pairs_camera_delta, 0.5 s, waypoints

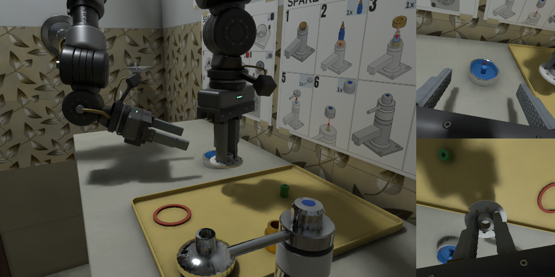R 34 27 538, 1 95 30, -63 24 -74, 22. L -63 -3 656, 91 30 28, 19 29 -94, 96. Camera 264, -1 -95 -30

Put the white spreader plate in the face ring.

R: position x=-10 y=-20 z=+127 rotation rx=+0.0 ry=-1.9 rz=-0.5 grip=-10 | L: position x=+0 y=+0 z=+0
